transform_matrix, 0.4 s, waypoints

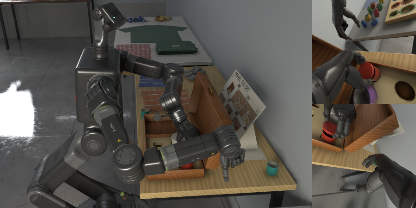R 483 -422 128, 10 -5 -99, 42 91 0, 67, tips 15 6 124, 24 88 125, 6 88 125, -10 41 66, -22 39 59. L 361 -257 97, 0 0 -100, -69 72 0, 50, tips 14 -12 124, 24 -78 125, 6 -77 125, -11 -43 56, -22 -42 51. Base. Camera 169 -1334 870, 6 89 -45, 100 -7 -1
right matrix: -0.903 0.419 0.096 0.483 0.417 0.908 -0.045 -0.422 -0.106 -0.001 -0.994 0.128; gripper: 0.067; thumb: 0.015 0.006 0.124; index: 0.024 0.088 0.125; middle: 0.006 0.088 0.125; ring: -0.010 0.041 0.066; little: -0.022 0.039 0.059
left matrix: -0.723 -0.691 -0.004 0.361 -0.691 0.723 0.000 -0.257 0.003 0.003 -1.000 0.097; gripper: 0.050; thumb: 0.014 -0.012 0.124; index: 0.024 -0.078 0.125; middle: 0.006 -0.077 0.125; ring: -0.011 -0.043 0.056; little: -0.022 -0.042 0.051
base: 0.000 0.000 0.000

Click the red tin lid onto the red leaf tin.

right thumb: 0.015 0.007 0.124; index: 0.024 0.087 0.125; middle: 0.006 0.087 0.125; ring: -0.010 0.041 0.065; little: -0.021 0.038 0.059
left matrix: -0.723 -0.691 -0.004 0.361 -0.691 0.723 0.000 -0.257 0.003 0.003 -1.000 0.091; gripper: 0.035; thumb: 0.017 -0.041 0.118; index: 0.022 -0.064 0.123; middle: 0.006 -0.061 0.121; ring: -0.010 -0.043 0.056; little: -0.022 -0.041 0.051
